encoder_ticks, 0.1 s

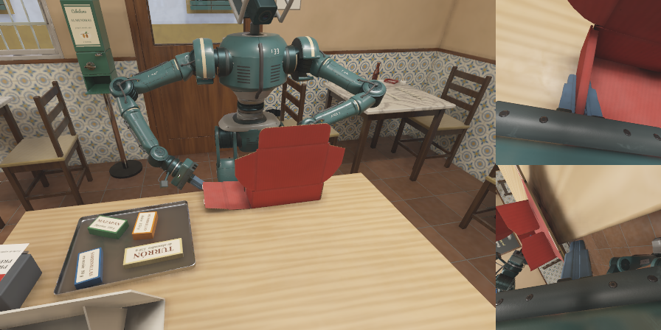R joints 28 75 -69 102 149 -29 -14, 388 -253 856, 34 77 -54, -21 -50 -84, 0. L joints 71 39 -102 114 29 -72 91, 478 128 889, 58 0 -81, 0 -100 0, 9. Torso joints 455. Base. Camera 1209 -271 1474, -83 17 -54, 20 98 1
2369,2904,1258,3205,3745,1722,1885,0,2859,2488,885,3345,2378,1229,3083,9,455,0,0,2048

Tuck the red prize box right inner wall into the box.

2376,2913,1285,3201,3766,1660,1870,0,2857,2488,882,3344,2370,1230,3084,0,455,0,0,2048
